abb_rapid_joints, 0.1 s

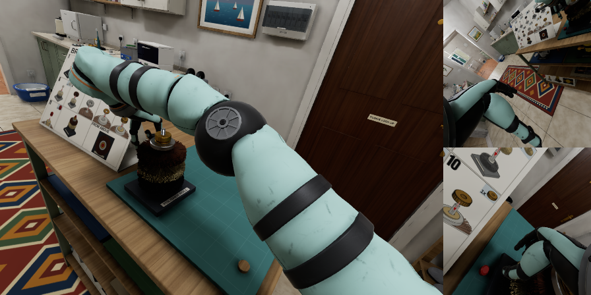R joints 131 26 -118 35 -121 122 -118, 705 -164 971, -1 0 -100, 22 -98 0, 24, tips 12 14 105, 13 64 105, 6 36 62. L joints 13 102 68 127 160 -134 102, 343 320 1099, 0 0 -100, -100 0 0, 81, tips 13 10 103, 18 -89 104, 3 -90 105. Torso joints 115. Base. Head -33 14. Camera 242 -49 1240, 70 -53 -48, -52 -84 17
T_ROB_R: MoveAbsJ [130.8,25.6,-117.9,35.3,-120.7,121.9,-118.1], vmax, fine, tool0;
T_ROB_R: g_MoveTo 23.7;
T_ROB_R: Set_thumb [12.2,14.0,104.8];
T_ROB_R: Set_index [12.7,64.2,105.4];
T_ROB_R: Set_middle [5.5,36.4,61.9];
T_ROB_L: MoveAbsJ [13.4,102.1,67.7,127.0,160.4,-134.4,101.9], vmax, fine, tool0;
T_ROB_L: g_MoveTo 80.6;
T_ROB_L: Set_thumb [12.7,10.3,103.3];
T_ROB_L: Set_index [17.8,-89.0,104.3];
T_ROB_L: Set_middle [3.5,-89.5,105.3];
Set_torso [114.8];
Set_base [0.0,0.0,0.0];
Set_head [-33.2,13.7];

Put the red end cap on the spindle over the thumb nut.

T_ROB_R: MoveAbsJ [128.0,24.8,-115.7,38.1,-120.8,117.4,-111.9], vmax, fine, tool0;
T_ROB_R: g_MoveTo 24.3;
T_ROB_R: Set_thumb [12.4,14.0,104.9];
T_ROB_R: Set_index [12.7,64.4,105.4];
T_ROB_R: Set_middle [5.5,36.4,62.0];
Set_base [-0.1,0.0,0.0];
